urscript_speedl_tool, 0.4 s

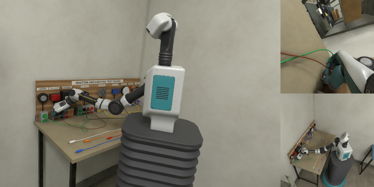R -527 516 1196, -36 87 33, -68 0 -73, 0, tips 19 37 105, 19 52 107, 6 44 67, -10 40 59, -21 40 54. Base. Camera 555, 3 22 97, 99 -12 0

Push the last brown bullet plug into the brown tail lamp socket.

speedl(in_tool([-0.008, -0.001, 0.002, 0.00, 0.00, 0.00]), a=5)
rq_move(255)
set_thumb([0.000, 0.008, -0.005])
set_index([0.002, -0.008, -0.006])
set_middle([0.000, 0.001, -0.005])
set_ring([0.000, 0.002, -0.003])
set_little([-0.001, 0.003, -0.006])
set_base([0.000, 0.000, 0.000])
